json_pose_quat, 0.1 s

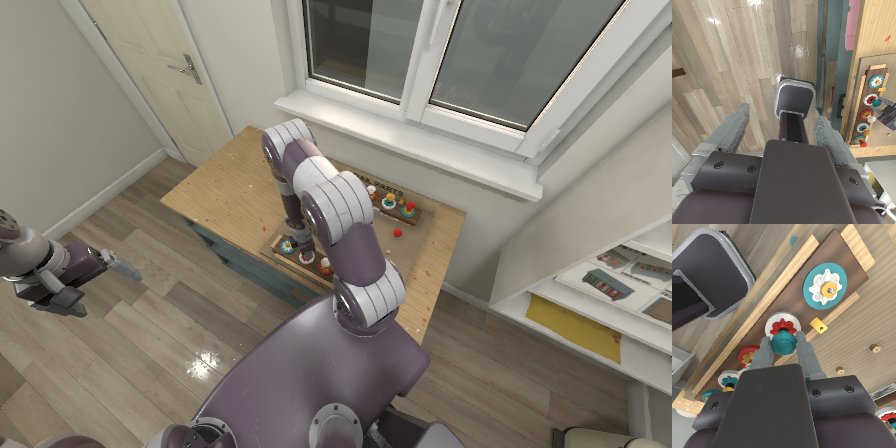R 364 -247 88, 0 -1 -100, 94 -34 1, 34. L 415 177 412, 0 0 -100, 0 -100 0, 94. Base. Head -43 57. Camera -7 -48 904, 40 -37 -84, -68 -73 0
{"right": {"position": [0.364, -0.247, 0.088], "rotation": [0.004, 0.820, 0.573, 0.000], "gripper": 0.034}, "left": {"position": [0.415, 0.177, 0.412], "rotation": [0.000, -1.000, 0.000, 0.001], "gripper": 0.094}, "base": [0.000, 0.000, 0.000], "head": [-0.745, 1.001]}

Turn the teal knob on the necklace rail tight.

{"right": {"position": [0.364, -0.246, 0.089], "rotation": [0.003, 0.939, 0.345, 0.003], "gripper": 0.028}}
